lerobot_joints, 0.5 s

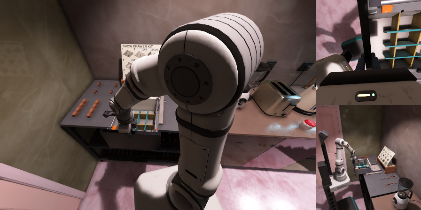R joints -36 6 132 0 42 -39, 345 209 197, 0 0 -100, 96 -27 0, 18. Torso joints 566. Base. Camera 1 134 739, 68 -15 -71, -21 -98 0
{"j1.pos": -35.9, "j2.pos": 5.8, "j3.pos": 132.2, "j4.pos": 0.3, "j5.pos": 42.0, "j6.pos": -38.7, "grip.pos": 16, "t1.pos": 565.5, "forward.pos": 0.0, "left.pos": 0.0, "turn_left.pos": 0.0}

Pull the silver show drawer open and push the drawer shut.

{"j1.pos": -24.9, "j2.pos": 14.6, "j3.pos": 119.9, "j4.pos": 0.2, "j5.pos": 45.7, "j6.pos": -49.9, "grip.pos": 0, "t1.pos": 565.7, "forward.pos": 0.2, "left.pos": 0.0, "turn_left.pos": 0.0}
